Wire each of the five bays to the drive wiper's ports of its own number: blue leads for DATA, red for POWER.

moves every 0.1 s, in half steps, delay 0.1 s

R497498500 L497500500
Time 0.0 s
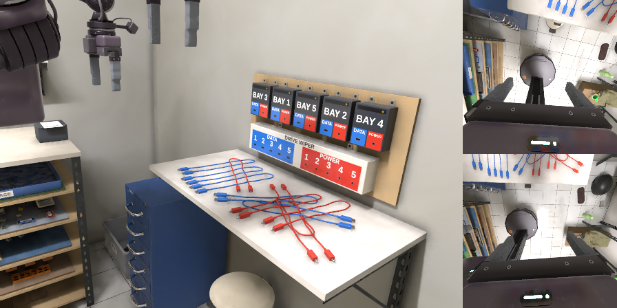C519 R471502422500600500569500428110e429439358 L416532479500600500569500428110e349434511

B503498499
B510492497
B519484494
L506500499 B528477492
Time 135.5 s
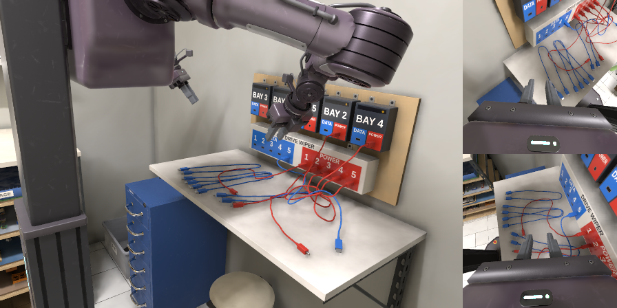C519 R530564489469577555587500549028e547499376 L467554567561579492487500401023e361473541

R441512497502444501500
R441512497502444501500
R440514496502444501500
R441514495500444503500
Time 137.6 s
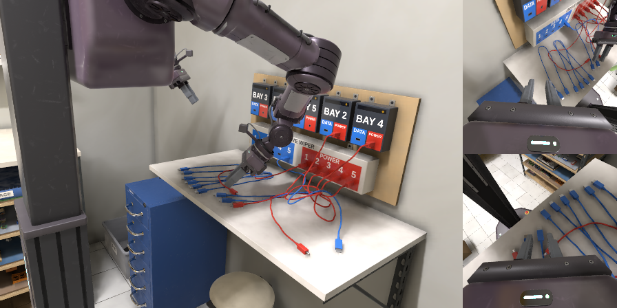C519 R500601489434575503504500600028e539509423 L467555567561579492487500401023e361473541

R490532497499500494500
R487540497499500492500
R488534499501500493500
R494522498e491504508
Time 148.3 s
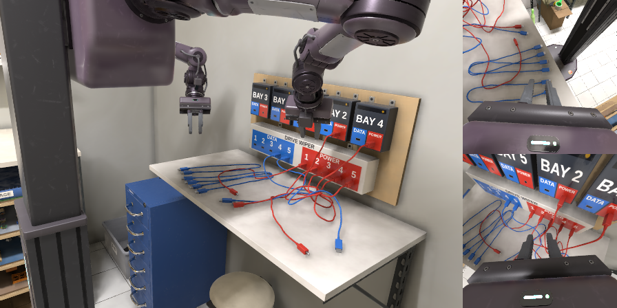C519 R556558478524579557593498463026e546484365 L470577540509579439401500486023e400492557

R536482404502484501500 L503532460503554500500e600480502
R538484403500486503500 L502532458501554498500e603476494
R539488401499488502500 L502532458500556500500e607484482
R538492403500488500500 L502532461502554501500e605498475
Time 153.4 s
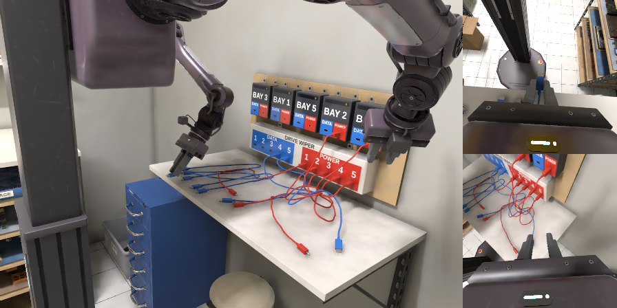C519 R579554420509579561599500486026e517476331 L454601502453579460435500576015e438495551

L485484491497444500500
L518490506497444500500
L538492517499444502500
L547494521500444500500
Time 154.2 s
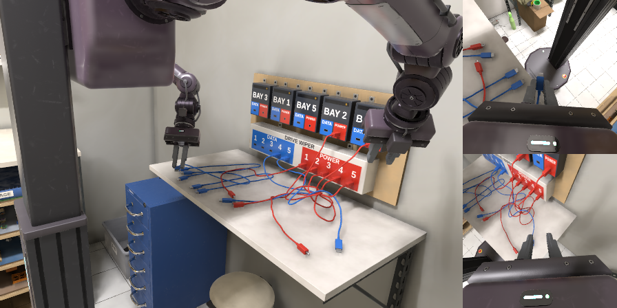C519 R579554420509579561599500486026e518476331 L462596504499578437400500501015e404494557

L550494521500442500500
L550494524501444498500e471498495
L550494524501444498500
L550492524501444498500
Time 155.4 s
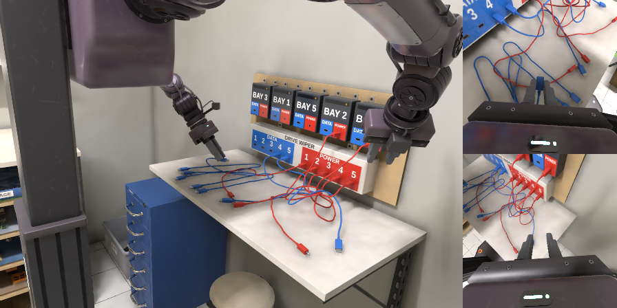C519 R579554420509579561599500486026e518476331 L496592520560578483473500404015e393498554

L548494522501444498500
L547494524500442500500
L549492525500442500500
L548492522500444500500
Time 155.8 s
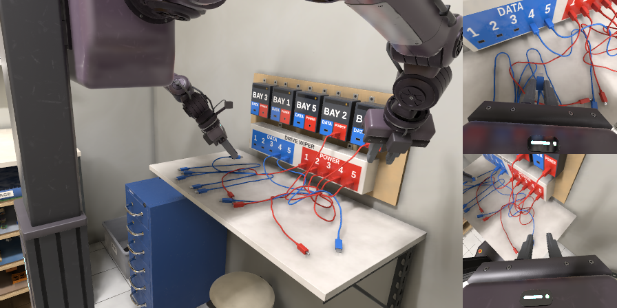C519 R579554420509579561599500486026e518476331 L508591524562578510517500401015e402505553

L547494524500448500500e569538483
L543498523500454500500
L532500517501468498500
L517502511500482500500
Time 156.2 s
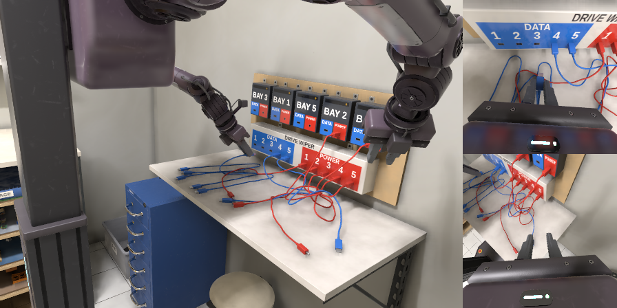C519 R579554420509579561599500486026e518477331 L519590530553578533553499415015e416514549

L508500509500492500500
hold
hold
hold
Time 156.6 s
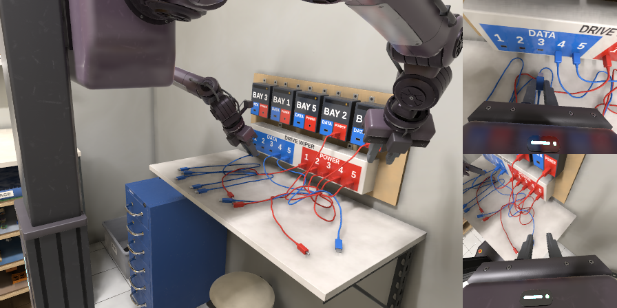C519 R579554420509579561599500486026e517477331 L522591531550578538561500420015e419517547

hold
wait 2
L514500518
L530500536
L539498538
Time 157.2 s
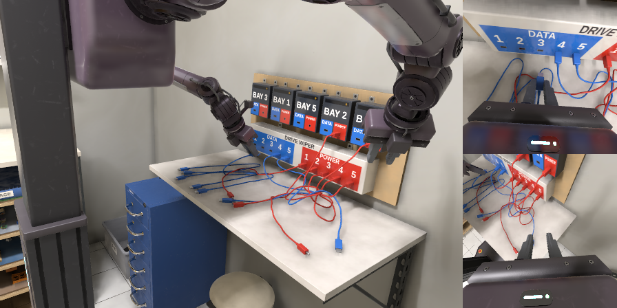C519 R579554420509579561599500486026e517477331 L523591533550578538560500420015e420517547

L537498531
L527498524e526496495
L519498518e522494497
L513498513
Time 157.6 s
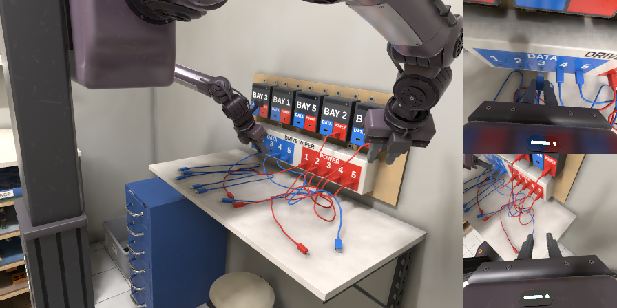C519 R579554420509579561599500486026e517476331 L532591540550578538560500420015e425517546

L510498510
L511498511
L515500514
L518500516
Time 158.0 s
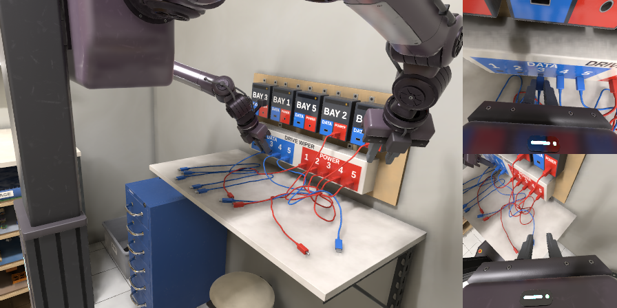C519 R579554420509579561599500486026e518476331 L534591541550578538560500420015e427516545

L521500519
L519500518
hold
hold
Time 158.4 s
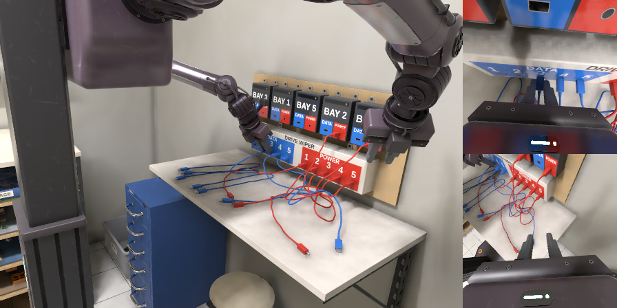C519 R579554420509579561599500486026e518476331 L535591542549579537560500420015e429517545

L516500515
L518502516
hold
L516500515
L508500509
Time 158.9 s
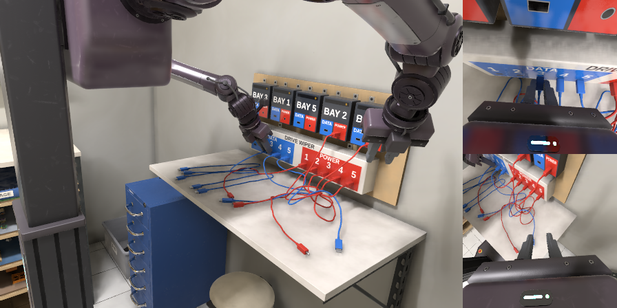C519 R578554420509579561599500486026e518476331 L535591542549579537560500420015e429517545

L499498502
L496498499
L495498496
hold
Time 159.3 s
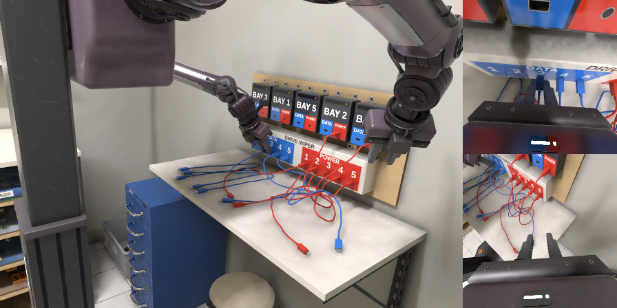C519 R580554421508579561599500486026e518476331 L535591542550578538560500420015e427517545

hold
hold
hold
L494498498500500500512
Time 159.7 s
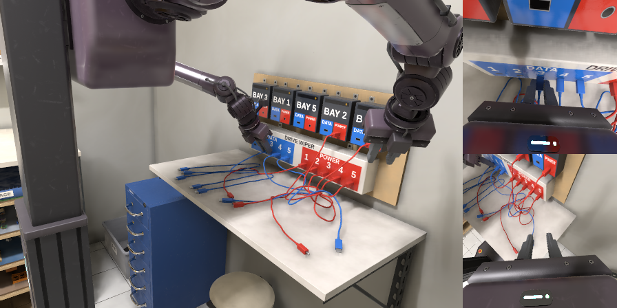C519 R579554420509579561599500486026e517476331 L535591542550578538560500420015e427517545

hold
hold
hold
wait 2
L497498500
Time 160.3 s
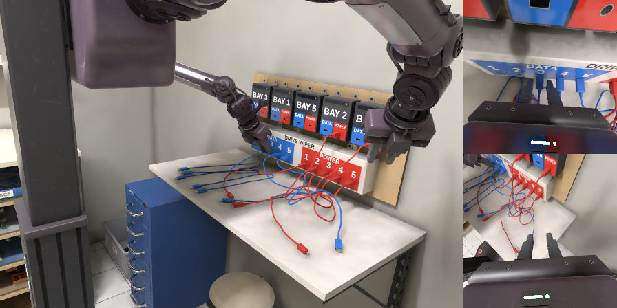C519 R579554420509579561599500486026e517476331 L534591542550578538560500420027e427517545

hold
hold
hold
hold
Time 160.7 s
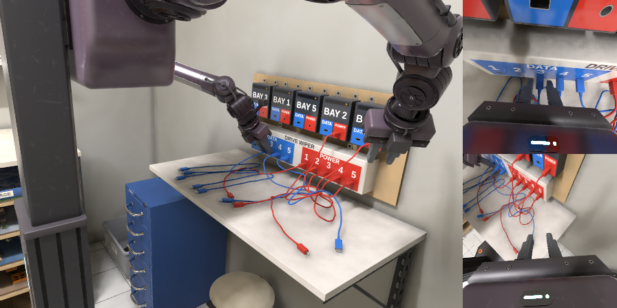C519 R579554420509579561599500486026e517476331 L534591542550578538560500420027e427517545

L488486493500502500503
L478476486500504500500
L469474481500516500500e472480519
L463480476500532500500
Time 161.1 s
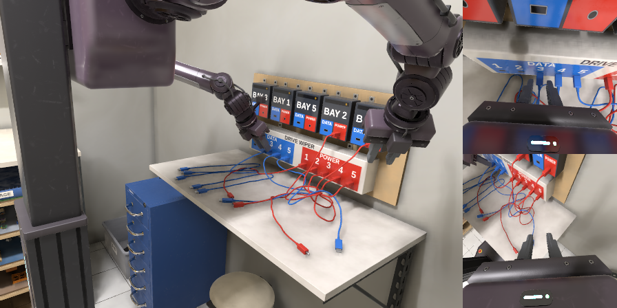C519 R579554420509579561599500486026e517476331 L532587540551578536558500418027e425516546

L460492477500544500500
L463504476498554499500
L464508477498558499500
L464508477500558500500
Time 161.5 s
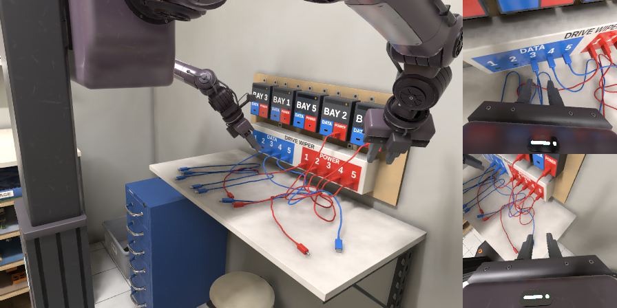C519 R579554420509579561599500486026e517476331 L524586535561578516526500403030e414509552

L464510477500556500500
L466510479500556500500
L464510477500558500500e491478508
L463510479500558500500
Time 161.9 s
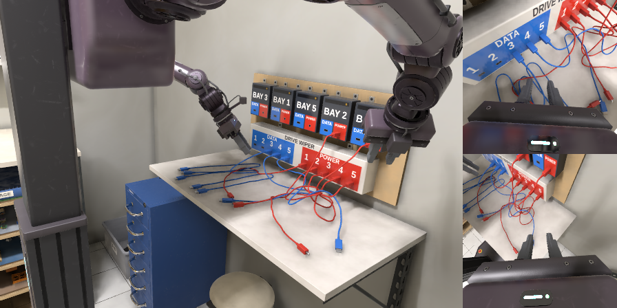C519 R579554420509579561599500486026e518476331 L517588530562578492488500401030e406505554

L463510479499556502500
L464508477499556502500
L466508476500558500500
L464510477500558500500
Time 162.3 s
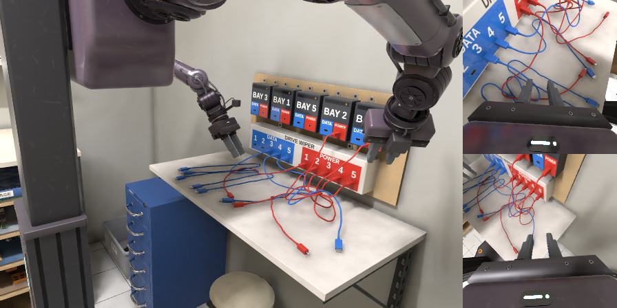C519 R579554420509579561599500486026e518476331 L509591525551578464442500419030e406501555

L464510477500556500500
L464508477500556500500e549486502
L464510477500558500500
L466510479502558501500
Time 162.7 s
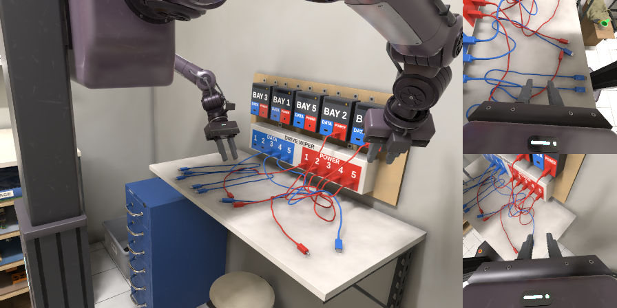C519 R579554420509579561599500486026e517476331 L501593520531578446413500451030e413499556

L464510477502556501500
L464508477500556500500
L463510476500558500500
L464510477501558498500
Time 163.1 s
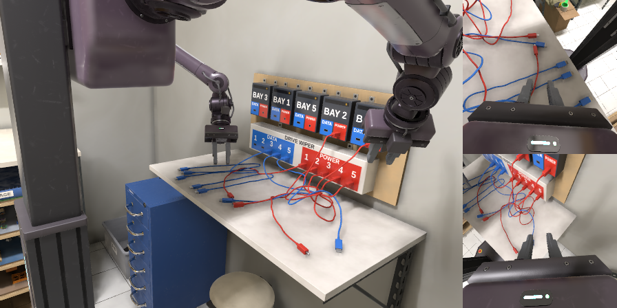C519 R579554420509579561599500486026e517476331 L494596515504578438400500493030e427496554

L464508477501556498500
L463508476500556500500
L463510476502558501500
L464510477502558501500e573484461
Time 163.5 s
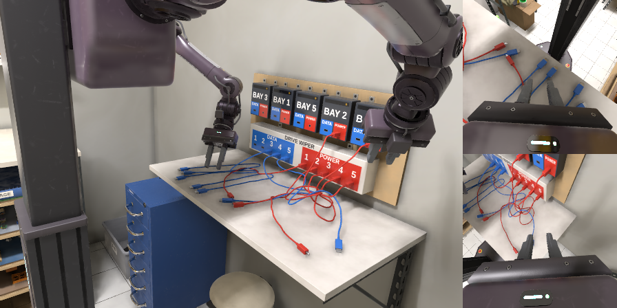C519 R579554420509579561599500486026e517476331 L486598510478579442407500536030e441494550

L464508477500556500500e568484461
L466508481500552500500e554498463
L473506486500540500500e535508471
L480504490500526500500
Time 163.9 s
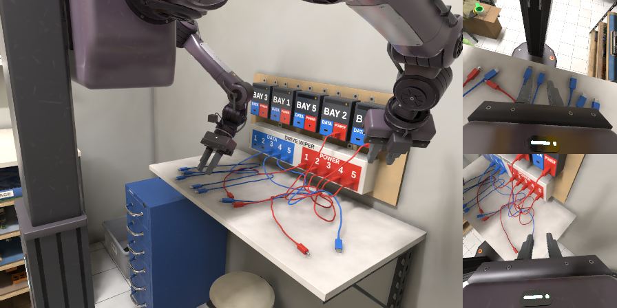C519 R579554420509579561599500486026e517476331 L480600506458579454426500568030e454492543

L489502494500512500500
L494500498500504500500
hold
hold
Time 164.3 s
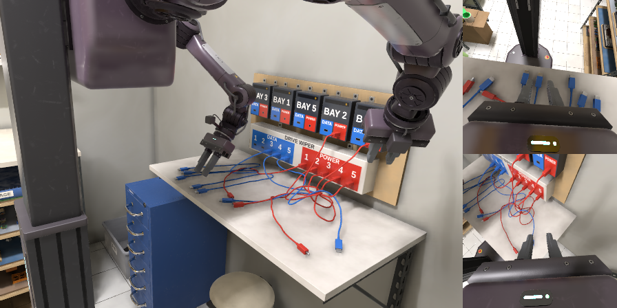C519 R579554420509579561599500486026e517476331 L478601504453579460435500576030e457492540

hold
L497510498501502498500
L494520495501506498500
L489534491500508500500
L487542490497510500500
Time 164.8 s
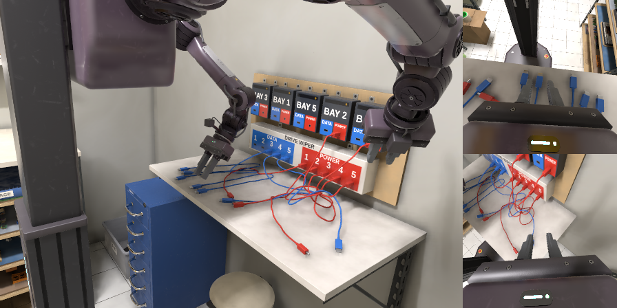C519 R579554420509579561599500486026e517476331 L477604504452579462437500578030e458493539

L489536491497508500500
L492524494500504500500
L494510498e505516491
L494502501
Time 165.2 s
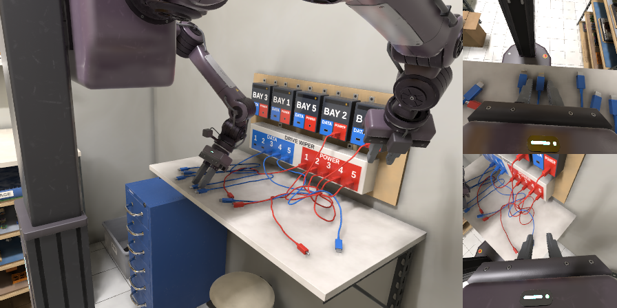C519 R579554420509579561599500486026e517476331 L476611502450578463441500581030e460499535

hold
hold
L494502501500502500470
hold
hold
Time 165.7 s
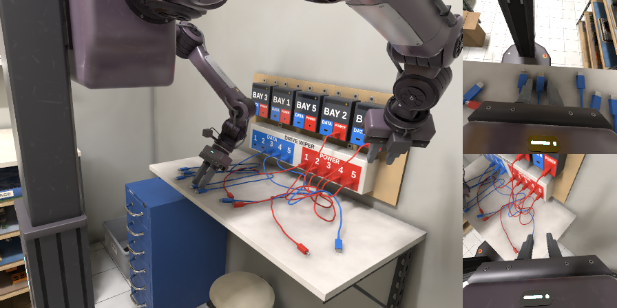C519 R579554420509579561599500486026e517476331 L476611502449578464442500581030e460499534

hold
hold
hold
hold
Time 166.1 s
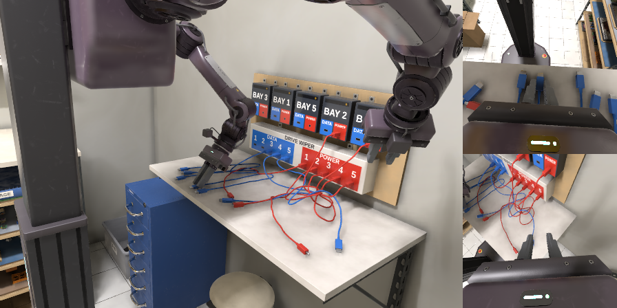C519 R579554420509579561599500486026e517476331 L476611502449578464442500582016e460499534

hold
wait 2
L492490497500496500500
L486478492500492500500
L474466485500480500500
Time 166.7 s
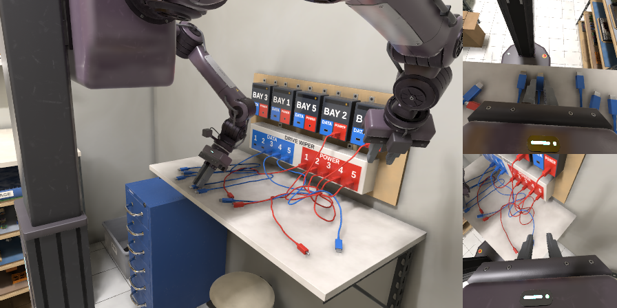C519 R579554420509579561599500486026e517476331 L475610502450578463441500581015e460499535

L457460477500468500500
L442464467498456499500
L435470463498448499500
L446476468500444500500
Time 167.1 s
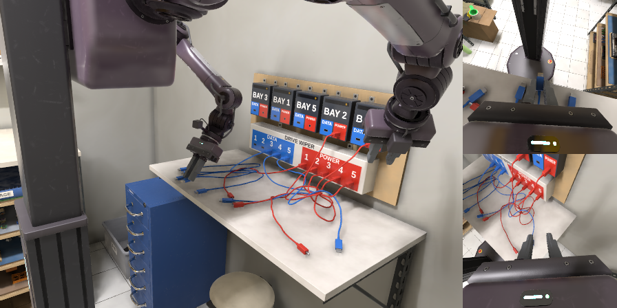C519 R579554420509579561599500486026e517476331 L467602497459579453424500565015e443496548

L465478480500444500500
L493484499497444500500
L518490519497444500500
L532492530500446500500
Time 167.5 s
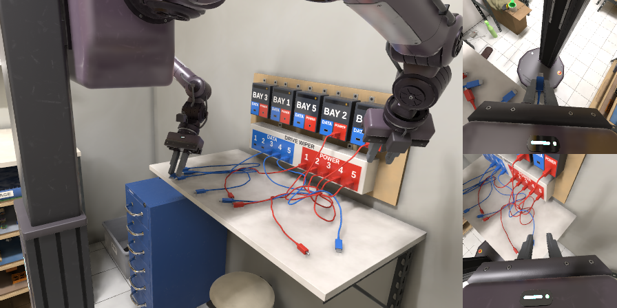C519 R579554420509579561599500486026e518476331 L460598493483578440404500528015e417496556

L539492535500446500500
L540492536500444500500
L537494537501444498500e453490499
L539494535501444498500e457492497
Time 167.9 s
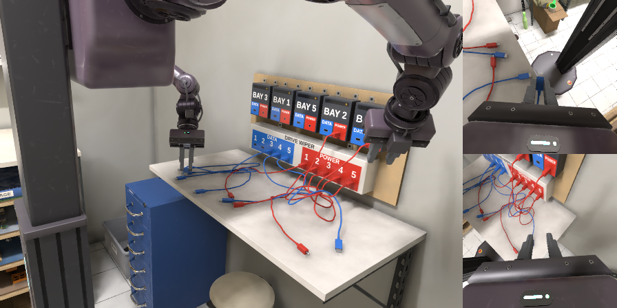C519 R579554420509579561599500486026e518476331 L469596500508578438401499486015e404496557

L540492536500444500500
L540492536500446500500
L540492536501446498500
L539494535501444498500
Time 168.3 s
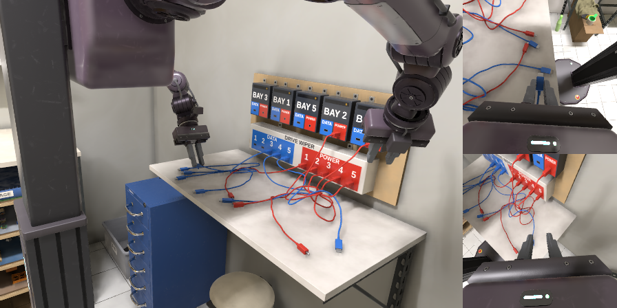C519 R579554420509579561599500486026e518476331 L478595508533579448416500446015e395495556

L539494535500444500500
L540492536500446500500
L540492536501446498500
L540492536501444498500
